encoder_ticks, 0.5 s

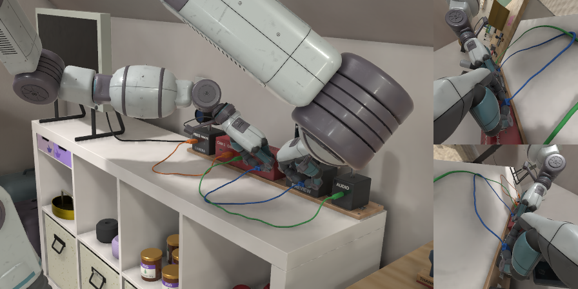R joints 40 51 -53 95 72 -29 -69, 670 -232 47, 54 -4 -84, 15 99 5, 5, tips 24 39 133, 27 74 136, 9 56 78. L joints 48 23 -59 85 63 -40 -71, 694 -82 46, 52 -14 -84, 16 99 -7, 5, tips 25 -39 133, 27 -74 135, 9 -56 79. Torso joints 544. Camera -396 -849 493, 73 63 -28, 66 -75 3
2499,2632,1445,3134,2871,1719,1268,5,24,39,133,27,74,136,9,56,78,2595,2314,1381,3012,2760,1592,1238,5,25,-39,133,27,-74,135,9,-56,79,544

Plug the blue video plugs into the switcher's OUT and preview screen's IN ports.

2491,2626,1448,3125,2851,1754,1249,0,26,58,124,31,56,126,9,55,78,2590,2311,1381,3003,2752,1628,1209,0,26,-56,125,30,-58,126,9,-55,78,545
